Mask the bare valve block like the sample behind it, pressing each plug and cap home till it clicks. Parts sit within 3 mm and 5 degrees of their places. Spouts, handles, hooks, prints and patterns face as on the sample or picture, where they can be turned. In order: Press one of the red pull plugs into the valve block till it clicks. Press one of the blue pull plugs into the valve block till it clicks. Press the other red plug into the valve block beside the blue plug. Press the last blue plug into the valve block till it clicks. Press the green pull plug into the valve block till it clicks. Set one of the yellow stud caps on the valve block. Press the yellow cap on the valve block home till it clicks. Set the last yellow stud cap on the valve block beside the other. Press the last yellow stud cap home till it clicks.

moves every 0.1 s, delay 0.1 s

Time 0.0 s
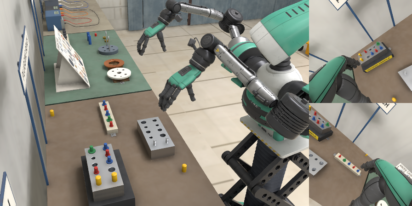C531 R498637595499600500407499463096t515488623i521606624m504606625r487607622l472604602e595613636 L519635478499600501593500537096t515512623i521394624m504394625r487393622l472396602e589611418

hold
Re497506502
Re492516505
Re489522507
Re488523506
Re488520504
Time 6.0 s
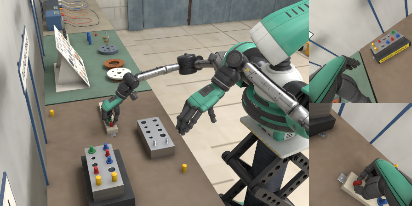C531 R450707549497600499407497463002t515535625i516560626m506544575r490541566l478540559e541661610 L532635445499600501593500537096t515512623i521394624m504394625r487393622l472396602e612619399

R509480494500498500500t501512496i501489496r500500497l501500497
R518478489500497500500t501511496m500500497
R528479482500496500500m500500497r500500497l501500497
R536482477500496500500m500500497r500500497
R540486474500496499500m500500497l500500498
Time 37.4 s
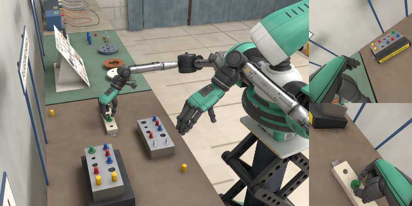C531 R446707561498600498425497434007t515532625i515564625m506543574r490540566l479539560e541660611 L532635445499600501593500537096t515512623i521394624m504394625r487393622l472396602e612620399

Rt500505500i500496500
Rt500505500i501496500
R500498501t500505500i501495500
R500493501500499500500t500502499i500497499
R502486500500498500500t501506498i501493498m500500499r500500499l500500499
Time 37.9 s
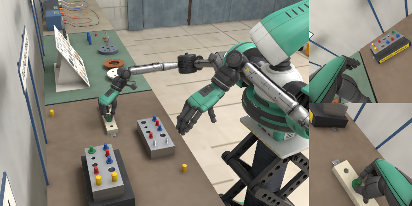C531 R446707561498600498425497434002t515536625i516560626m506543574r490540566l479539560e541660611 L532635445499600501593500537096t515512623i521394624m504394625r487393622l472396602e612620399

R509479497500496500500t501511496i501490496m500500497r500500497l501500497
R518476494500493500500t501512496
R529477490500491500500t501512496i502489496m500500497r500500497l501501497
R539481487500491499500m500500497r500500497l501501497
R544485486500492499500m500500497r500500497
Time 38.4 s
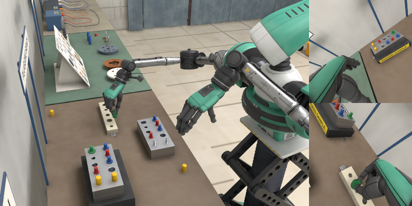C531 R458695557497600498435497424000t515537624i516559625m507544570r490540562l479540556e546656618 L532635445499600501593500537096t515512623i521394624m504394625r487393622l472396602e612620399

R546488485500492499500m500500497r500500497l500500498
R546491485499491499500
R545495485499491499500m500500497r500501497l500500498
R540500487500491499500
R532504490500492499500m500500497l500501498
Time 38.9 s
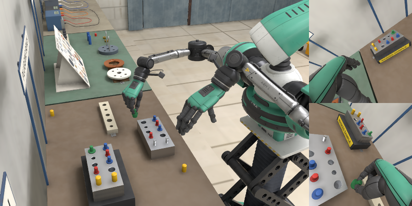C531 R480691550498600498446497416000t515537624i516559625m507544566r491540558l479540553e554649627 L532635445499600501593500537096t515512623i521394624m504394625r487393622l472396602e612620399

R520508494499494499500
R509509497m500501498r499501499
R503505498500499500500
R501502500500499500500
Rr500502499l500501499
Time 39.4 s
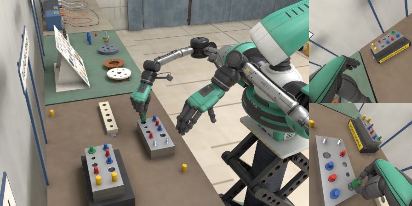C531 R487694548498600498453497412000t515537624i516559625m507545563r490542556l478541551e558646629 L532635445499600501593500537096t515512623i521394624m504394625r487393622l472396602e612620399

hold
Rt502513496i502487496l500501500
R500502500t502515495i502485495
R500505501
R501507501
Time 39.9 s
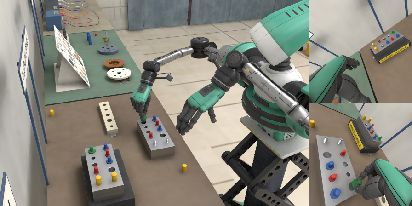C531 R487695548499600497453497412000t515537624i516559625m507545563r490543556l478542551e558646629 L532635445499600501593500537096t515512623i521394624m504394625r487393622l472396602e612620399

R501507501
R500508500
R500508500
R500510500
R500511500
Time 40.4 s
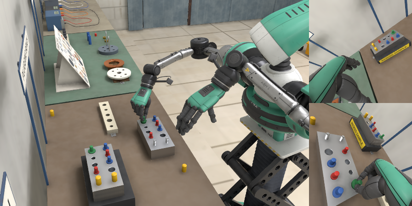C531 R487700548499600497453497412000t515537624i516559625m507545563r490543556l478542551e558647630 L532635445499600501593500537096t515512623i521394624m504394625r487393622l472396602e612620399

R500513500
R501517500
R501518500
R500517501
R500510501
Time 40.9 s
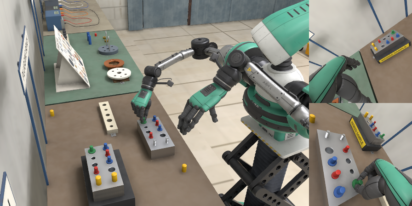C531 R487701548497600497453496412000t515537624i516559625m507545563r490543556l478542551e558648629 L533635445499600501593501537096t515512623i521394624m504394625r487393622l472396602e612619399

R500504500
R500501500
R500499500
R500499500
Rt501516494
hold
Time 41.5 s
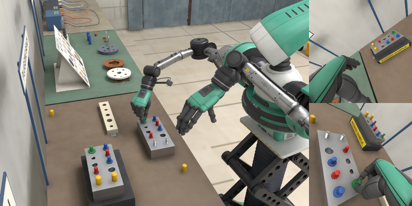C531 R487701548499600497453497412000t515537624i516559625m507545563r490543556l478542551e558647629 L532635445499600501593500537096t515512623i521394624m504394625r487393622l472396602e612620399

hold
R500499500
R500498500
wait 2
R500499500t500508498i501492498
Rt500501500i500500501
Rt500499500i500501500
R500497500t500499499i500501499
R501489499t500498499i500502499
R503482496t500498500i499503500
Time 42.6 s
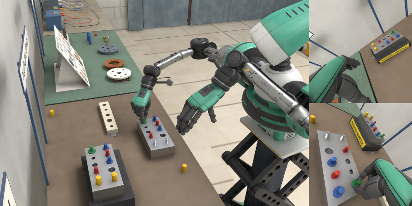C531 R487700548499600497453497412004t515535624i516561625m507545563r490543556l478542551e558647630 L532635445499600501593500537096t515512623i521394624m504394625r487393622l472396602e612620399

R510480484t500490500i499508500m500500503r500498504l501498502
R519483470i500506500m500499504r500499503l500499503e492503494
R525488459t500493500i500504500m500499508r500498507l501498506e488507491
R528493454r500500504l500499504
R530498453r500500504
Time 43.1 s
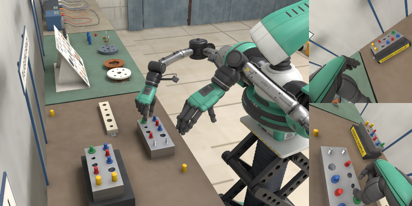C531 R495691536498600497453497412016t515525624i515568625m507543568r490542560l478540554e555648627 L532635445499600501593501537096t515512623i521394624m504394625r487393622l472396602e613619399

R530500453m499500502r500500502l500500502
R530502452m499500502r500500502
R530505452m500500502
R530507453m500500502r500499501l501500501
R529508453500500500500r500499501
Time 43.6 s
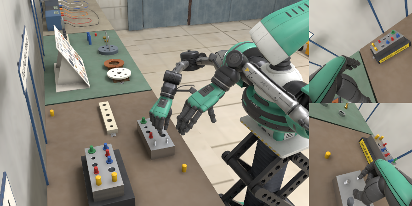C531 R511692511499600497453497412017t515524624i515569626m506543573r490541565l478540558e544660614 L532635445499600501593500537096t515512623i521394624m504394625r487393622l472396602e612619399

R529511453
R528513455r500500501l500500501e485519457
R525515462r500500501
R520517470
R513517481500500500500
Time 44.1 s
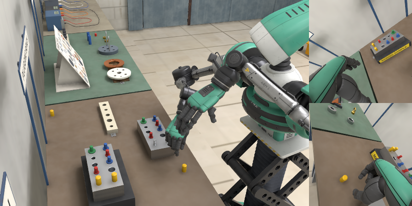C531 R527699485499600497453497412017t515524624i515569626m506543574r490541566l479539560e535673589 L532635445499600501593500537096t515512623i521394624m504394625r487393622l472396602e612619399

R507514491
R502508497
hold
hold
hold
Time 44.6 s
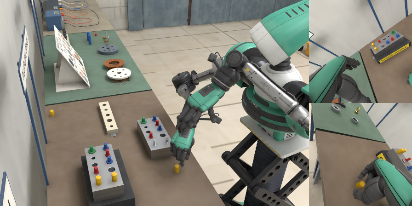C531 R530704481499600498452497412017t515524624i515569626m506543574r490540566l479539560e536676587 L532635445499600501593500537096t515512623i521394624m504394625r487393622l472396602e612619399

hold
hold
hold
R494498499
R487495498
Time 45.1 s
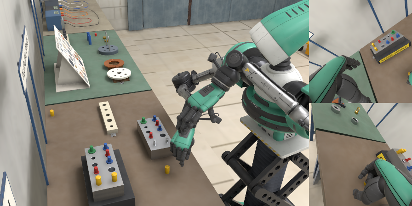C531 R530704481499600497453497412017t515524624i515569626m506543574r490540566l479539560e535675587 L532635445499600501593500537096t515512623i521394624m504394625r487393622l472396602e612619399

R480493497
R474494496
R473497496
R476500496
R484505498
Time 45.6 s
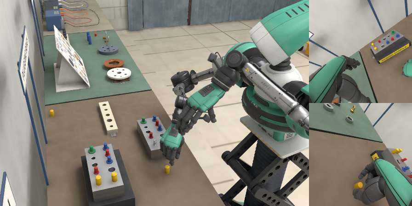C531 R519702479499600498453497412017t515524624i515569626m506543574r490540566l479539560e534673585 L532635445499600501593500537096t515512623i521394624m504394625r487393622l472396602e612619399

R493507499
R498505500
hold
hold
R498502501
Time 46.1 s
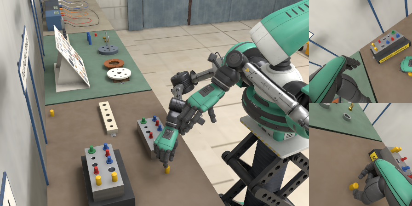C531 R514704478499600497453497412017t515524624i515569626m506543574r490540566l479539560e534674584 L532635445499600501593500537096t515512623i521394624m504394625r487393622l472396602e612619399

R496505502
R497509502
R499512501t500502500i500497500
R500511500t500505500i500495500
R501509500i500494500
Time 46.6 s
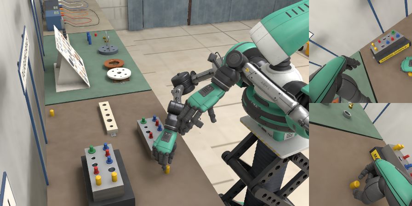C531 R513709479499600498453497412014t515526624i515567626m506543574r490540566l479539560e535675585 L532635445499600501593500537096t515512623i521394624m504394625r487393622l472396602e612619399

R501506500t500504500i500494500
Rt500504500i501494500
Ri501494500
R500498500t500500499i500497499
R500493501t500505499i500494498m500500499r500500499l500500499
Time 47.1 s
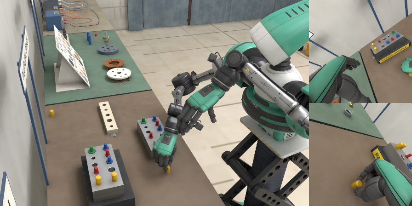C531 R513710479499600497453497412007t515530625i516560626m506543574r490540566l479539560e535676585 L532635445499600501593500537096t515512623i521394624m504394625r487393622l472396602e612619399

R500486504t501510497i501491496m500500497r500500497l500500497
R500479512t501512497i502490497l501500497e497488511
R500474520m500500497r500500497
R501470529t501512497i502490497m500500497r500500497l501501498
R501469536t501511497i501489496m500500497l500500498
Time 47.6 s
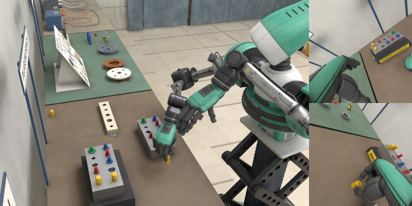C531 R513699487498600497452497412006t515531624i516559626m506543570r490540562l479540556e535670593 L532635445499600501593500537096t515512623i521394624m504394625r487393622l472396602e613619399

R501471540m500500497r500500497l500500498
R501474541m500500497r500500497l500500498
R501481537
R501489531m500500497r500501497l500501498
R500499521
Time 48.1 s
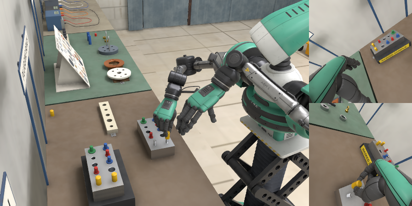C531 R513687506498600497453497412006t515531624i516559625m506544566r490540559l479540553e540662608 L532635445499600501593500537096t515512623i521394624m504394625r487393622l472396602e613619399

R500505511
R500505504m500501498r499501499l500501499
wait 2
Rr500501499l500500499
R500500500
R499502499
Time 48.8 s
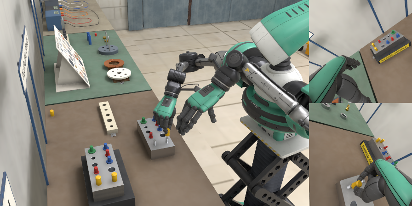C531 R513689510499600498453497412006t515531624i516559625m506545563r490542556l478542551e543660614 L532635445499600501593500537096t515512623i521394624m504394625r487393622l472396602e612619399

R499504498499500500500
R500505499
R500505500
R500505500
R500505500
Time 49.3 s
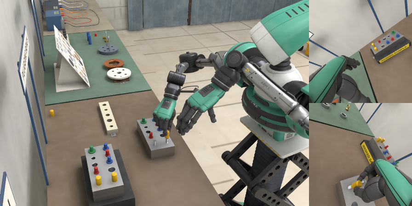C531 R513691510499600497453497412006t515531624i516559625m506545563r490543556l478542551e544661614 L532635445499600501593500537096t515512623i521394624m504394625r487393622l472396602e612619399

R500506500
R500507500
hold
hold
R500500500
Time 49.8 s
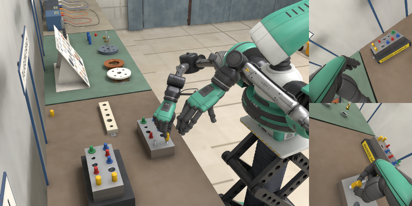C531 R513694510499600497453497412006t515531624i516559625m506545563r490543556l478542551e544661614 L532635445499600501593500537096t515512623i521394624m504394625r487393622l472396602e612619399

hold
hold
hold
R501505500
R501510500t500508498i501492498
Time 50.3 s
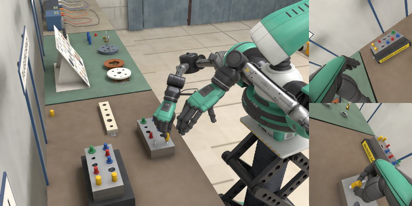C531 R513694510499600497453497412006t515531624i516559625m506545563r490543556l478542551e544661614 L532635445499600501593500537096t515512623i521394624m504394625r487393622l472396602e612619399

R500510500t500503499i500497499
R500507500t500499500i500501500
R500504500t500499500
R500500500t500498500i500502500
R500491501t500498500i500502500
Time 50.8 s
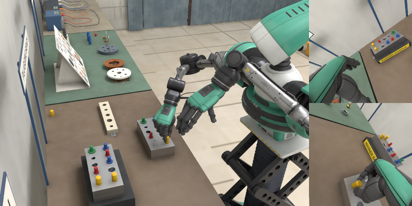C531 R513698510499600497453497412009t515529624i516561625m506545563r490543556l478542551e545662614 L532635445499600501593500537096t515512623i521394624m504394625r487393622l472396602e612619399

R501484501t500494500i499507500m500500502r500499502l500499501
R499484496t500496500m500499505r500497503
R495489491t500498500m500499504r500498506l501498505
R494496488i500502500m500499507l501499504
R495502489r500500503
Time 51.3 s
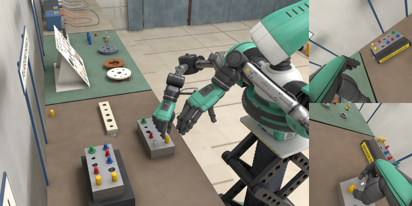C531 R512692507499600497453497412017t515525624i515568626m507543568r490540561l478540555e542663611 L532635445499600501593500537096t515512623i521394624m504394625r487393622l472396602e612619399

R497507494m500500505r500500502l500500502
R500511499r500500502e500500500
R501512501m500500502r500500502l500500502
R500516501r500500502
R499517500r500500502l501500502
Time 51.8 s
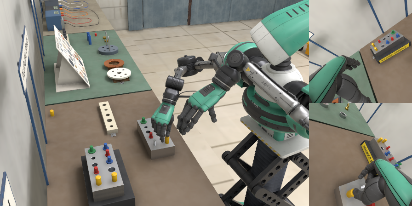C531 R511694505498600497453496412015t515526623i515569626m507543574r490540564l478540557e541663609 L533635445499600501593501537096t515512623i521394624m504394625r487393622l472396602e612619399

R499515500
R499506500t500498502r500500501
R500497502l500500501
R503495509
R507498516t500502501i500497500
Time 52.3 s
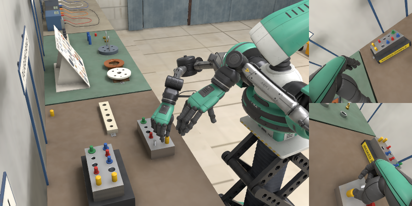C531 R511693506499600498453498412017t515524625i515569626m507543574r490540566l479539559e541662611 L532636445499600501593500537096t515512623i521394624m504394625r487393622l472396602e612620399

R508508513t500507500i500494500
R505517507t500508499
R501513502t500508499i500494500
R499505500t500506500i500494500
Rt500502500i500499500
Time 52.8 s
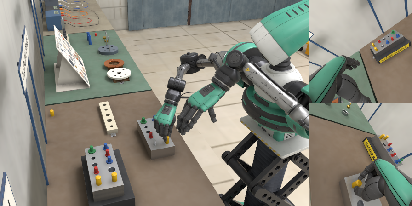C531 R513698510499600497453496412006t515532625i515562626m507543574r490540566l479539559e545662615 L532635445499600501593500537096t515512623i521394624m504394625r487393622l472396602e612619399

R500500500t501504498i501495498
Rt501509497i501491497m500500498r500500498l500500498
R500499500t501512496i502488496m500500497r500500497l501500497
Rm500500497
Rt501512496m500500497r500500497l501501498
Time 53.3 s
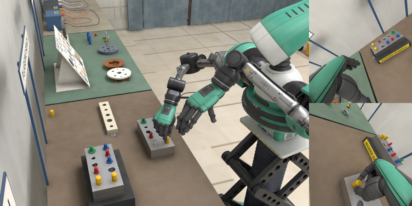C531 R513698510499600497453497412005t515533624i516561625m507543571r490540563l479540557e545662615 L532635445499600501593500537096t515512623i521394624m504394625r487393622l472396602e612620399

Rm500500497r500500497l500500498
Rm500500497l500500498
Rt501509498i501491498
R500499500t500503499i500497499m500500501r500500501l500500501
R500500500t500499500i500501500m500500502
R500499500t500499500i500501500
R500497500t500498500i500502500
R500490500t500498500i500502500
